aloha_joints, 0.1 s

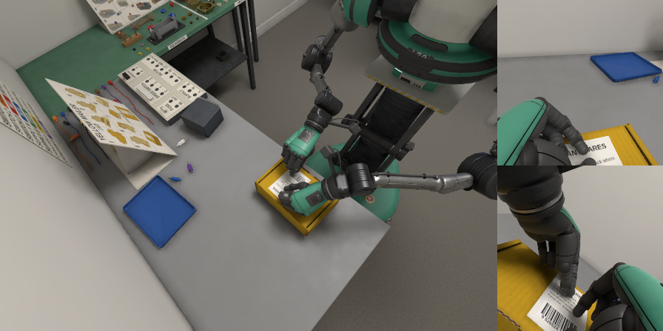R joints 10 25 -34 125 -15 -61 41, 489 -77 886, 44 6 -89, 89 11 45, 5, tips 16 32 124, 16 61 125, 6 43 74, -10 40 66, -21 39 60. L joints 38 20 -45 92 35 -48 58, 561 -54 878, 1 -67 -74, -100 1 -2, 0, tips 18 -35 123, 17 -56 123, 6 -44 72, -10 -41 64, -22 -39 57. Torso joints 267. Base. Camera 775 129 1559, -26 -42 -87, -72 68 -12
[0.671, 0.346, -0.777, 1.613, 0.603, -0.836, 1.012, 0.00, 0.018, -0.035, 0.123, 0.017, -0.056, 0.123, 0.006, -0.044, 0.072, -0.010, -0.041, 0.064, -0.022, -0.039, 0.057, 0.171, 0.431, -0.596, 2.176, -0.257, -1.060, 0.721, 0.06, 0.016, 0.032, 0.124, 0.016, 0.061, 0.125, 0.006, 0.043, 0.074, -0.010, 0.040, 0.066, -0.021, 0.039, 0.060, 0.267, 0.000, 0.000, 0.000]

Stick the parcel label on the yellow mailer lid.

[0.669, 0.342, -0.784, 1.597, 0.602, -0.837, 1.008, 0.07, 0.015, -0.031, 0.124, 0.015, -0.063, 0.125, 0.006, -0.044, 0.072, -0.010, -0.041, 0.064, -0.021, -0.040, 0.058, 0.173, 0.431, -0.597, 2.172, -0.253, -1.062, 0.719, 0.11, 0.015, 0.027, 0.125, 0.015, 0.061, 0.126, 0.006, 0.043, 0.074, -0.010, 0.040, 0.065, -0.021, 0.039, 0.059, 0.266, 0.000, 0.000, 0.000]
